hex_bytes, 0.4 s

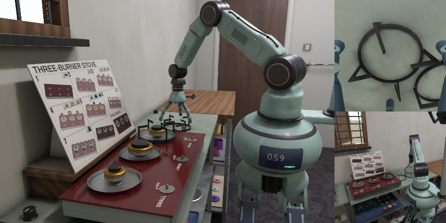R 53 353 1362, -1 100 0, -26 0 -97, 142, tips 0 -89 143, 77 45 142, -77 45 143. Base. Camera 408, 0 23 97, 100 0 0

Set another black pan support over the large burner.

8028009D58008008000008008598337DC7E88198497D882D800800800
